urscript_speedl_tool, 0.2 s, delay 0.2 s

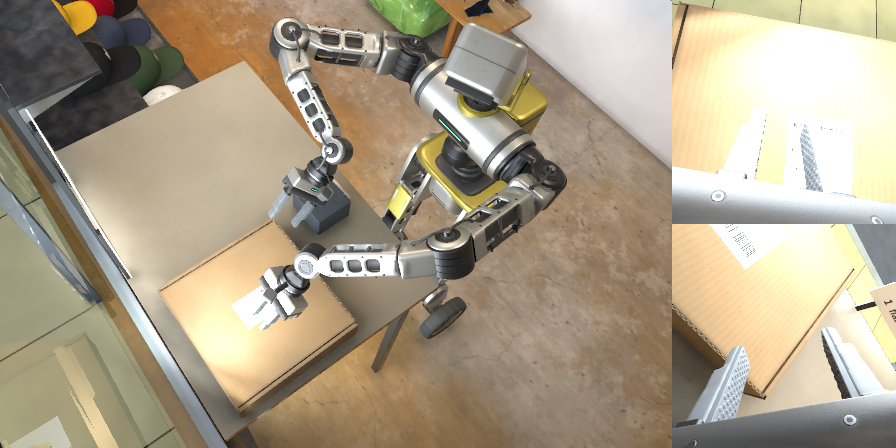R -60 1220 673, -57 67 -48, -74 -67 -6, 61. L -106 1262 433, -54 77 -34, -54 0 84, 30. Base. Camera 1403, 5 88 47, 100 -5 0

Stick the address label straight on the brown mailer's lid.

speedl(in_tool([-0.106, 0.045, -0.072, 0.10, 0.03, 0.59]), a=5) # right
rq_move(95) # right
speedl(in_tool([-0.010, 0.043, 0.045, 0.02, 0.07, -0.07]), a=5) # left
rq_move(186) # left
set_base([0.000, 0.000, 0.00])
